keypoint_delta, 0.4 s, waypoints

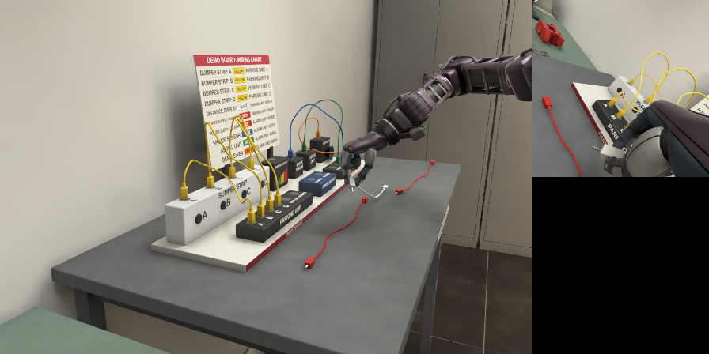R 190 264 955, -22 97 -9, -97 -23 -7, 2, tips 13 29 104, 13 50 106, 5 37 54, -9 35 48, -18 35 44. Base. Camera 396, 0 26 97, 100 1 0

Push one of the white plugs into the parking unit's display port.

R474485511477494555487495549t501507498i501492498m500500501r501500501l500499501 B500500500
